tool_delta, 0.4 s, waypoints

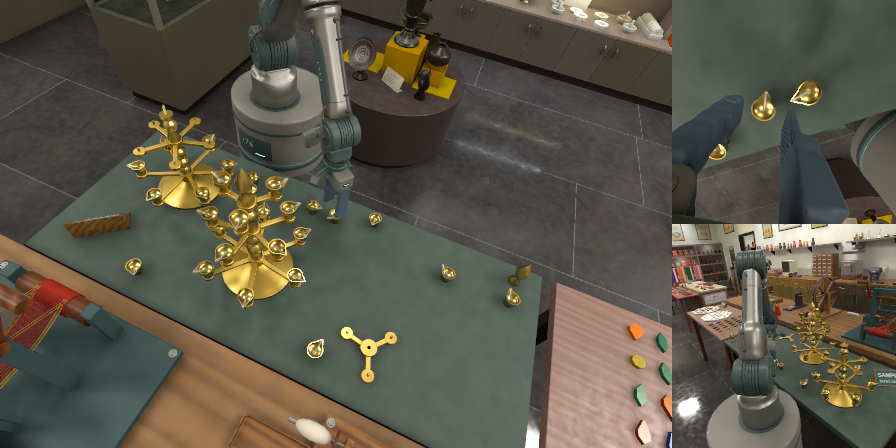R 54 800 672, -2 100 3, -50 -4 86, 50. Base. Camera 878, 7 81 59, 100 -9 0

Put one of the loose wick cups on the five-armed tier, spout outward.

R493493522501500491500
